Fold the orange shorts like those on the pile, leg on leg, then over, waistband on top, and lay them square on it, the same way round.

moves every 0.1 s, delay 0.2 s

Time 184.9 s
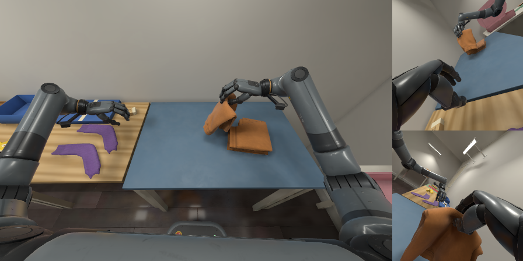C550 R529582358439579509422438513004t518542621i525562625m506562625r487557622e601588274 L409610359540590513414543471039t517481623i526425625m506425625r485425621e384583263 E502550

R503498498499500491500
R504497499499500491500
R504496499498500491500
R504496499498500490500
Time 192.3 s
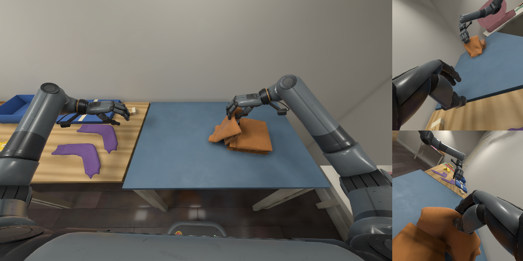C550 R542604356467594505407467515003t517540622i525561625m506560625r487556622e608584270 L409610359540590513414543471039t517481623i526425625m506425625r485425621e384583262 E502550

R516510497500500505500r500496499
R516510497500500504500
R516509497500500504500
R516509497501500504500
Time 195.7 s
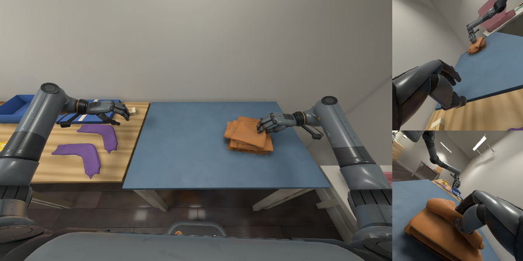C550 R578619348444583503417444505003t518540622i525561625m506560625r487555622e609588263 L409610359540590514414543471039t517481623i526425625m506425625r485425621e384583262 E502550

R506500497500496500500
R507501498500496500500
R507501499500496500500
R507502499500497500500
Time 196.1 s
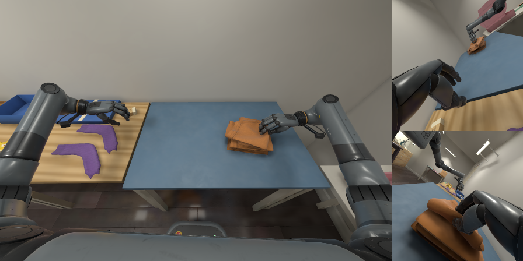C550 R580619346444583500417444500003t518540622i525561625m506560625r487555622e609587266 L409610359540590514414543471039t517481623i526425625m506425625r485425621e384583263 E502550

R507501500499498500500
R506501500499498500500
hold
R501500500
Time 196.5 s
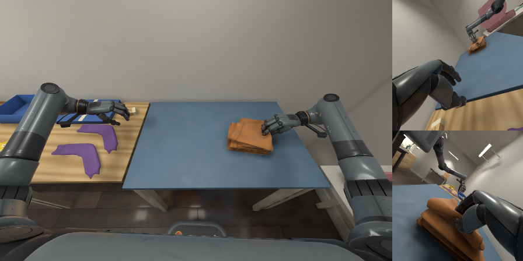C550 R583619346444583497417444497003t518540622i525561625m506560625r487555622e608585269 L409610359540590514414543471039t517481623i526425625m506425625r485425621e384583263 E502550

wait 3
Rt502519492i499484494m500492496r500501499
Rt500502499i500496498m500500498r499507499
Rt499489502i500504499m500506499r499510499
Rt499487502i501505499m500506499r499508499
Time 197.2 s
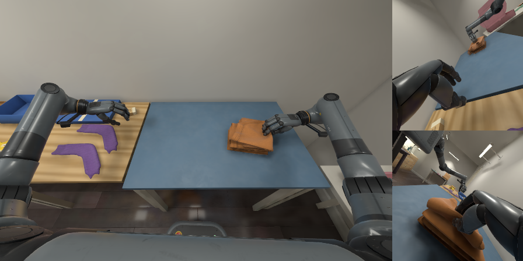C550 R584620346444583497417444496004t518540622i525561625m506560625r487556622e608585269 L409610359540590513414543471039t517481623i526425625m506425625r485425621e384583263 E502550

Rt499486502i501506500m500506500r499506500
R500500500t499492500i500503500m500502500r500503500
Rt500498500
Rt500502500
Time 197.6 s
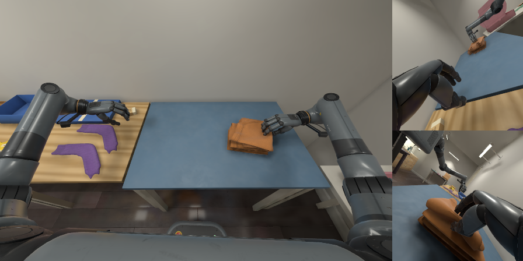C550 R584620346444583497417444496023t517527624i525566625m506567624r486566621e608585269 L409610359540590514414543471039t517481623i526425625m506425625r485425621e384583263 E502550

hold
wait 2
R500499500t500498499i500502500m500502500r500502500
R501499500501500499500t500497499r500503500
R502498500t500495500i500504500m500504500r500505500
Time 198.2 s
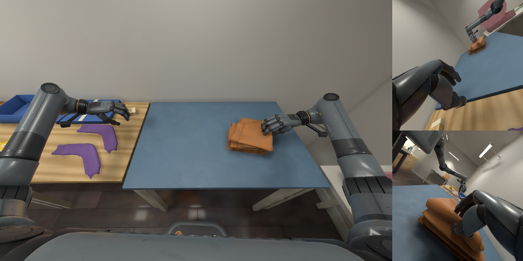C550 R584620346444583497417444496023t517527624i525566624m506567624r486567621e608585269 L409610359540590513414543471039t517481623i526425625m506425625r485425621e384583263 E502550

R502498500t500497500r500503500
R501498500t500495500i500505500m500505500r500505500e503496499
R501498500500501499500t500497500i500503500m500503500r500502500
R502497500t500494500i500505500m500505500r500505500
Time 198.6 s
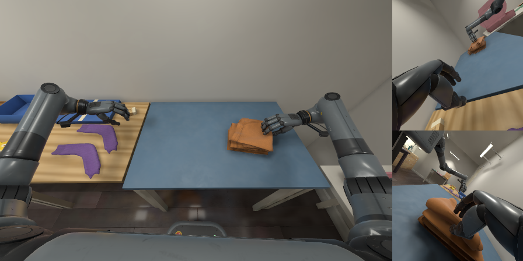C550 R584619346445583498417445496030t517523623i526570624m506570624r485571621e608584269 L409610359540590514414543471039t517481623i526425625m506425625r485425621e384583263 E502550

Rt500497500i500502500m500502500r500502500
R501498500500500499500t500494500i501505500m500506500r499505500
R501498500t500498500i500502500m500502500r500502500
R502498499t500494500i501506500m500506500r499506500
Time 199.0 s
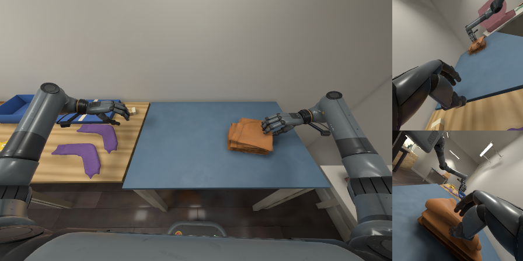C550 R585618347446584498416445497040t517518623i526575624m506575624r485575621e609584268 L409610359540590514414543471039t517481623i526425625m506425625r485425621e384583263 E502550

R502498499t500498500i500502500m500502500r500502500
R502498500500500499500t500494500i501506500m500506500r499506500
hold
R500499500
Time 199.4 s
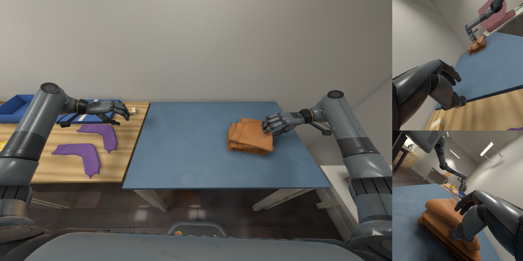C550 R586617346446584498416446497049t517514623i527579625m506580624r484580621e610583268 L409610359540590514414543471039t517481623i526425625m506425625r485425621e384583263 E502550

hold
hold
R504496499500502499500t500498500i500502500m500502500r500502500
R507491499500504498500
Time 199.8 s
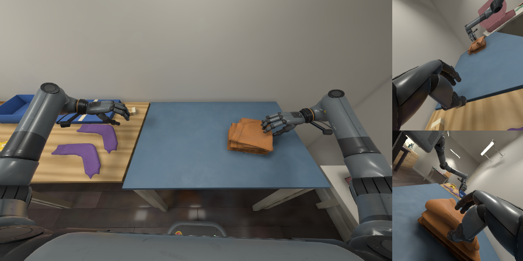C550 R586617346447585498415447497057t517510623i527583624m506584624r484584621e610583268 L409610359540590514414543471039t517481623i526425625m506425625r485425621e384583263 E502550

R509488498500505497500t500497500i500503500m500503500r500503500
R510487497500505496500
R510485496500506496500t500497500i500503500m500503500r500503500
R508484496500506496500m500502500
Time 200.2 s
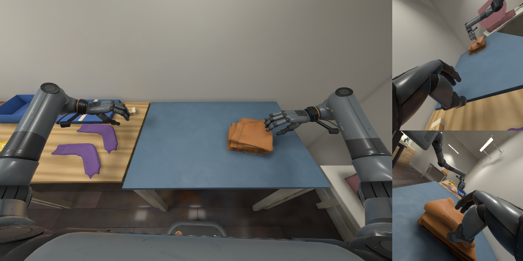C550 R590612346451587501413451503062t516507623i527586625m506586624r484586621e613581264 L409610359540590513414543471039t517481623i526425625m506425625r485425621e384583263 E502550

R507483495500507496500t500496500i500504500m500504500r500504500
R507482494499508495500t500498500i500502500m500502500r500502500
R507482494499509495500t500496500i500504500m500504500r500504500
R506482494499508496500t500498500i500502500m500502500r500501500
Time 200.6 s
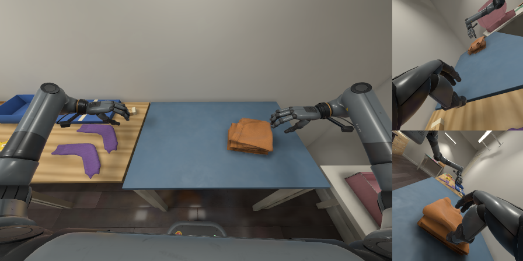C550 R593605344458590506410457512069t516504623i527590625m506590624r484590621e618578257 L409610359540590513414543471039t517481623i526425625m506425625r485425621e384583263 E502550

R504483494499507496500t500496500i500504500m500504500r500503500
R503483494499507496500i500501500m500502500
R503485494500507497500t501496500i500503500m500503500r500503500e508488485
R502488495500505498500
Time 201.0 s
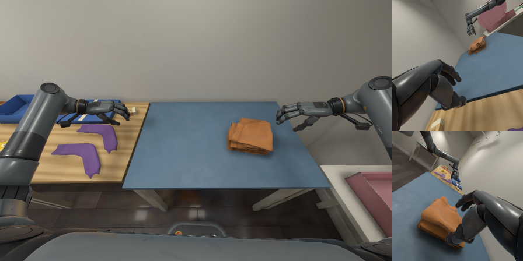C550 R596598341465593509410464524076t516501623i528593625m506593624r483593621e621574249 L409610359540590513414543471039t517481623i526425625m506425625r485425621e384583263 E502550

R501493497500503499500
hold
hold
R500506501499499499500
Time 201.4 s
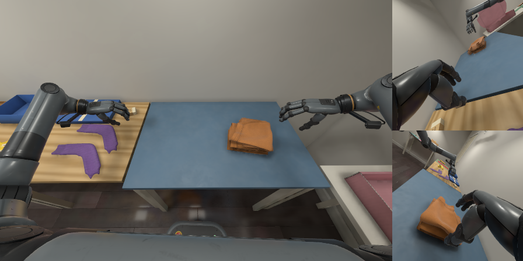C550 R596594340467594511411465528080t517498623i528595625m506595624r483594621e623571246 L409610359540590514414543471039t517481623i526425625m506425625r485425621e384583263 E502550

R500512502499498497500
R500515502499497496500
R500517502499497496500t500501500
R500519503499496496500
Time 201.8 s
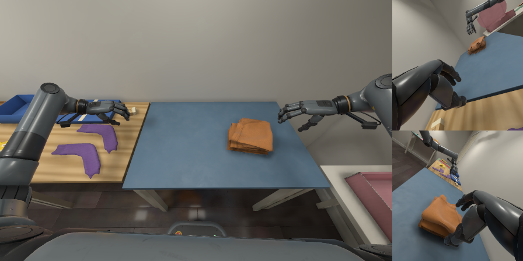C550 R596600341471595508408470526080t517498623i528595625m506595624r483594621e623572247 L409610359540590514414543471039t517481623i526425625m506425625r485425621e384583263 E502550

R500520503499496496500
R500519502499497496500
R499518502499497496500
R499515502499497496500
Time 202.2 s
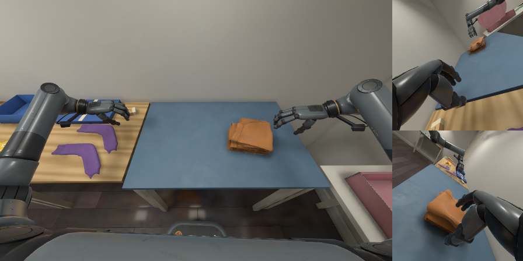C550 R596607342475597506406475522079t517499623i528595625m506595624r483594621e621574251 L409610359540590513414543471039t517481623i526425625m506425625r485425621e384583262 E502550

R500513502499498496500
R500508501499499498500
hold
hold
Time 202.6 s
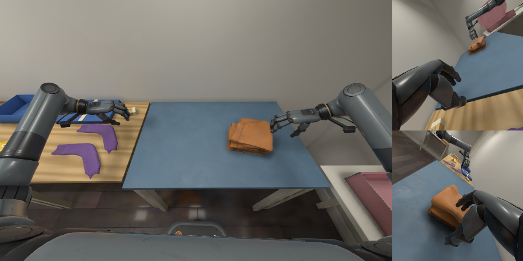C550 R596613342480598503404479519079t517499623i528595625m506595624r483594621e620575253 L409610359540590513414543471039t517481623i526425625m506425625r485425621e384583262 E502550

hold
R500500500
R500503500
R501505499
R501506499
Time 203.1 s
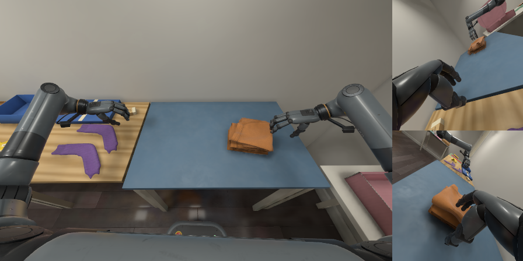C550 R596613342480598504404479519079t517499623i528595625m506595624r483594621e620575253 L409610359540590514414543471039t517481623i526425625m506425625r485425621e384583263 E502550

R501505500
R501505500
R501505499
R501506499
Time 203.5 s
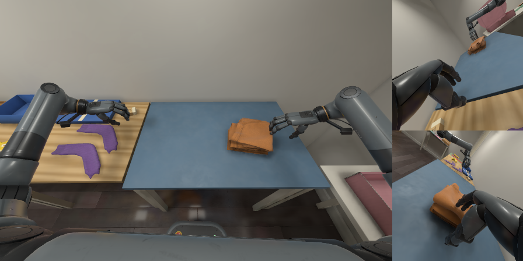C550 R597616342480598504404479519079t517499623i528595625m506595624r483594621e620576253 L409610359540590514414543471039t517481623i526425625m506425625r485425621e384583263 E502550

R501506500
R500505500501500500500
R500505500
R501505499
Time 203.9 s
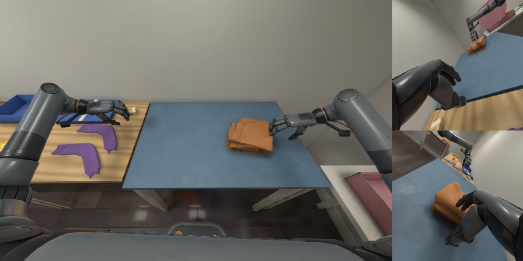C550 R597618342480598504404479519079t517499623i528595625m506595624r483594621e619577253 L409610359540590513414543471039t517481623i526425625m506425625r485425621e384583263 E502550

R501505499
R500505500
R500505500
R501505500
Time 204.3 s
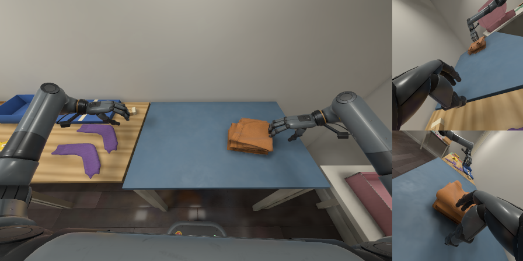C550 R597620342480598504404479519079t517499623i528595625m506595624r483594621e619578252 L409610359540590514414543471039t517481623i526425625m506425625r485425621e384583263 E502550

R501504500
hold
hold
hold
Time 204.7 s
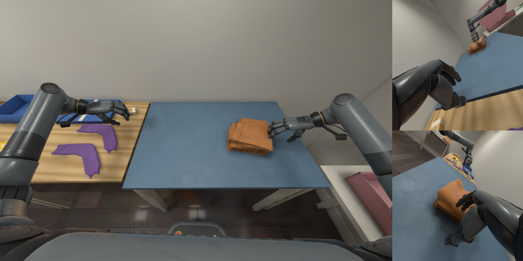C550 R598622342479598504404479519079t517499623i528595625m506595624r483594621e619579252 L409610359540590514414543471039t517481623i526425625m506425625r485425621e384583263 E502550

R500494500t500499500r500501500e503494500
R500487500t500498500i500501500m500502500r500502500
R500481499
R500479499t500498500i500502500r500502500
R500477499t500498500i500502500m500502500r500502500
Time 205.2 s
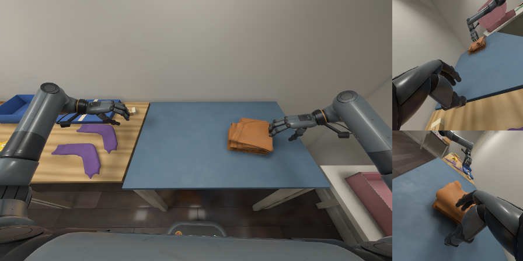C550 R598617342480598504404479519082t517497623i528595625m506596624r483596621e620576252 L409610359540590513414543471039t517481623i526425625m506425625r485425621e384583262 E502550

R500475499500501501500i500502500
R501474498500503502500t500497500i500504500m500504500r500504500
R502475497500504503500t500498500i500502500m500502500r500502500
R503475496501505504500t500495500i500504500m500505500r500505500
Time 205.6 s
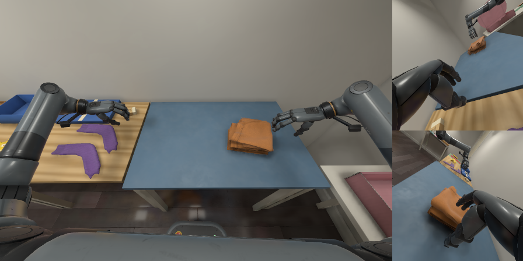C550 R598606341479598505405478521087t517495623i528599625m506598624r483598621e622573251 L409610359540590513414543471039t517481623i526425625m506425625r485425621e384583262 E502550

R503475495501505504500t500498500i500501500m500502500r500502500
R503478494501504504500t500496499i500504499m500505500r500505499
R503480494501504503500t500499500i500501500m500501500r500501499e504492490
R503482495501504503500t500496499i500504499m500505500r500505500e504491490
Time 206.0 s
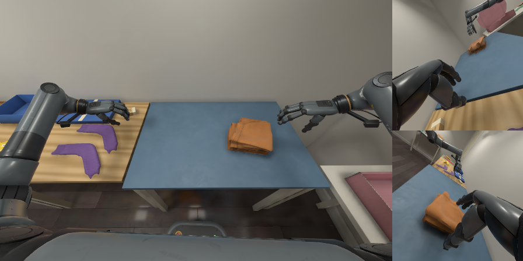C550 R599596339474596508408473527095t517491623i529602625m506603624r482602621e623570247 L409609359540590514414543471039t517481623i526425625m506425625r485425621e384583263 E502550

R503484495500503503500m500503500e503493493
R501491497e501498496
R500497499
R500500500500500500500
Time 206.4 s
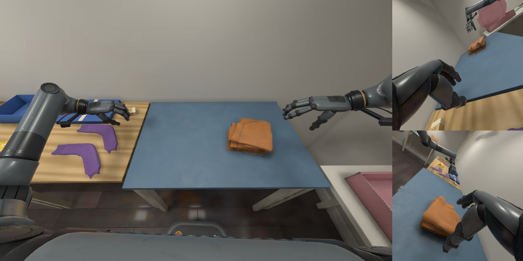C550 R600590338471595510410469531096t517487622i529605624m506607625r482607621e625567244 L409610359540590514414543471039t517481623i526425625m506425625r485425621e384583263 E502550

hold
R500500500 Lt500503500i500497500m500497500r500497500
L500497499
L500494498m500498500r500498500
L500493497500499501500t500505500i500496500m500496500r500496500
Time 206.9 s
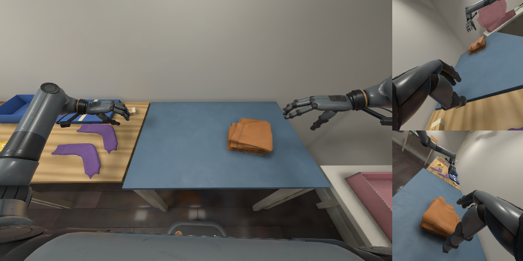C550 R600590338471595510410469531096t517487622i529605624m506607624r482607621e625567244 L409609359540590513414543471042t517482623i526424625m506424625r485424621e384583262 E502550

L500492497t500503500i500498500m500498500r500498500
L500491496500499501500t500507500i501494500m500493500r499493500
L500490496499499501500t500502500i500498500m500498500r500498500
L500490496499499501500t500507500i501493500m500494500r499493500
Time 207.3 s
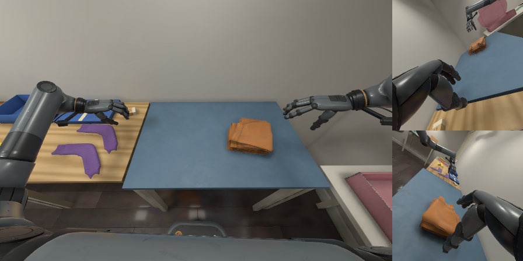C550 R600590338471595510410469531096t517487622i529605624m506607624r482607621e625567244 L409606358539591514414542470049t517486623i527421625m506420625r484420621e383582260 E502550

L501490496t500502500i500498500m500499500r500499500
L501489496500498501500t500507500i501493500m500493500r499494500
L500489496t500501500i500499500m500498500r500499500
L500489496t500507500i501494500m500493500r499493500
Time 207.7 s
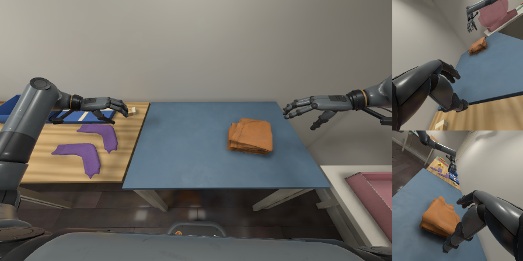C550 R600590338471595510410469531096t517487622i529605624m506607624r482607621e625567244 L409602356538592514414540468060t517491623i527415625m506415625r484415621e381581258 E502550

L500489496500499500500t500502500i500498500m500498500r500498500
L500490496500499501500t500507500i501493500m500493500r499493500
L500490496499499501500t500502500i500498500m500498500r500498500
L501490497499499501500t500507500i501493500m500493500r499493500
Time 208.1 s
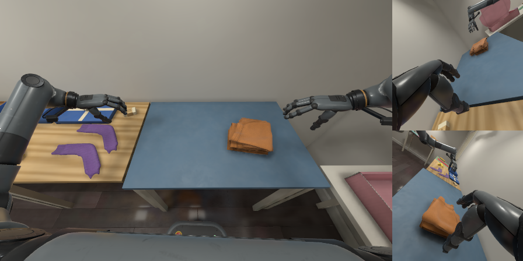C550 R600590338471595510410469531096t517487622i529605624m506607624r482607621e625567244 L409597354536592515414539466070t516496624i527410625m506410625r484410621e380579256 E502550

L500492497t500502500i500498500m500498500r500498500
L500493498500499500500t500507500i501493500m500493500r499493500
L500494498500499500500t501510499i501493500m500490500r499492500
L500496498t501510498i501493499m500489499r499489500
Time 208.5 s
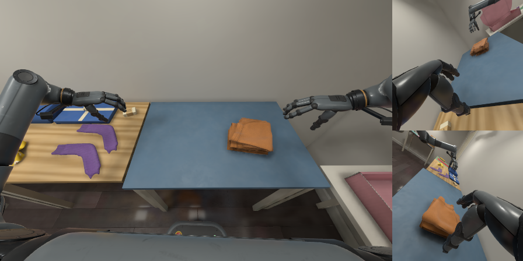C550 R600590338471595510410469531096t517487622i529605624m506607624r482607621e624567244 L409593353535593514414538465081t516502624i528405625m506404625r483404621e379578255 E502550

Li501494498r499494500
Lt500503499m500497500r500496500
hold
hold
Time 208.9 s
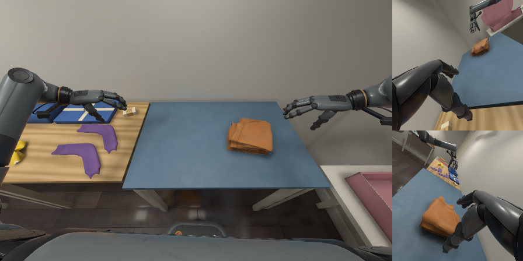C550 R600590338471595510410469531096t517487622i529605624m506607624r482607621e625567244 L409592352535593514415538464096t517512622i529398625m506393624r482394621e379577255 E502550

hold
hold
hold
hold
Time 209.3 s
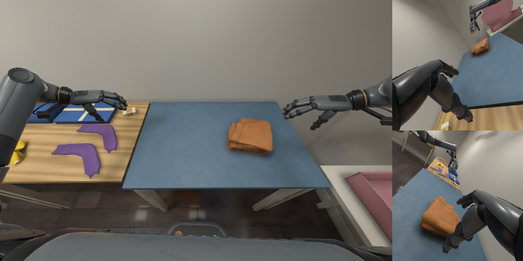C550 R600590338471595510410469531096t517487622i529605624m506607624r482607621e625567244 L409592352535593514415538464096t517513622i529398625m506393625r482393621e379577255 E502550

hold
hold
hold
